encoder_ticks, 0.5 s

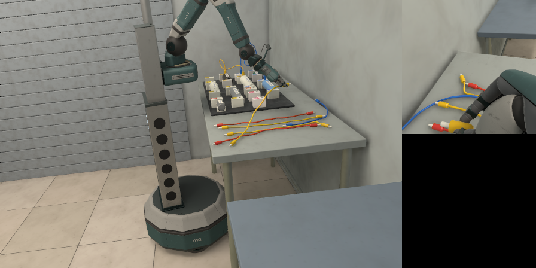R joints 40 32 124 -22 76, 509 -335 965, 73 14 -67, -7 -96 -28, 2, tips 15 34 124, 16 58 125, 7 45 63. Torso joints 686. Base. Camera -169 -1700 1371, 16 91 -39, 97 -22 -10
2508,2417,3461,1797,2908,2,15,34,124,16,58,125,7,45,63,686,0,0,2048

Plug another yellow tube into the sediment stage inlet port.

2382,2218,3579,2071,3014,0,17,49,119,18,44,120,6,45,63,686,0,0,2048
